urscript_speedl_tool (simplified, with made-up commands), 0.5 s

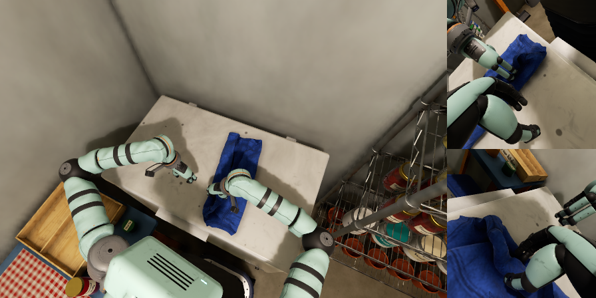R -92 889 271, 6 100 -2, -95 7 30, 31, tips 13 18 104, 18 61 105, 4 61 105. L -227 831 330, -29 95 10, -90 -30 32, 34, tips 13 -16 104, 18 -63 105, 4 -64 105. Base. Camera 966, -7 88 48, 100 8 0

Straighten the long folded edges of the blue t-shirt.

right: speedl(in_tool([0.016, -0.049, -0.069, 0.09, 0.03, 0.02]), a=5)
right: rq_move(157)
right: set_thumb([0.000, 0.000, 0.000])
right: set_index([0.000, 0.000, 0.000])
right: set_middle([0.000, 0.000, 0.000])
left: speedl(in_tool([0.024, -0.036, -0.006, 0.08, 0.03, 0.01]), a=5)
left: rq_move(194)
left: set_thumb([-0.001, -0.011, 0.000])
left: set_index([0.000, 0.012, 0.000])
left: set_middle([0.000, 0.013, 0.000])
set_base([0.000, 0.000, 0.000])
